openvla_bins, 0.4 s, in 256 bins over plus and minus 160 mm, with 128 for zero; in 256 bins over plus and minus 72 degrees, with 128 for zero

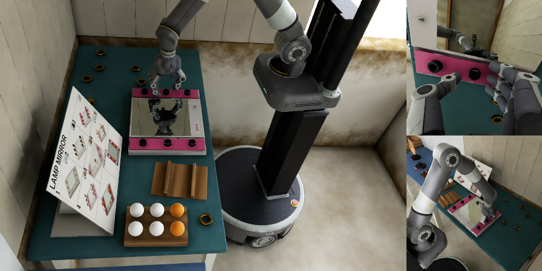R -162 -212 1566, -11 67 73, -96 11 -25, 57, tips 0 -41 176, 30 40 178, 0 40 178, -30 39 178. Base. Camera 1923, 11 -67 -73

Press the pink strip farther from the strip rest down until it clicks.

126 137 138 127 136 137 93 128 127 128 128 128 128 128 127 128 128 128 128 128 128 128
